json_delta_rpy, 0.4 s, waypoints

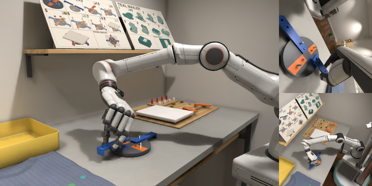R 401 573 52, -13 47 -87, -97 -25 1, 10, tips 22 45 176, 22 89 177, 10 64 89, -15 61 80, -31 59 73. Base. Camera -263 913 358, 81 -56 -18, -57 -82 0

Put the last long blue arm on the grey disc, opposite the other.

{"arm": {"position": {"x": -1.3, "y": 1.3, "z": -5.4}, "grip": 0.00, "thumb": {"thumb_x": 5.5, "thumb_y": 41.1, "thumb_z": -17.1}, "index": {"index_x": 7.9, "index_y": -40.7, "index_z": -18.8}, "middle": {"middle_x": -0.1, "middle_y": 0.1, "middle_z": 0.0}, "ring": {"ring_x": 0.5, "ring_y": -0.2, "ring_z": 0.2}, "little": {"little_x": 0.9, "little_y": -0.5, "little_z": 0.6}}, "base": {"forward": 0.0, "left": 0.1, "turn_left": 0.0}}
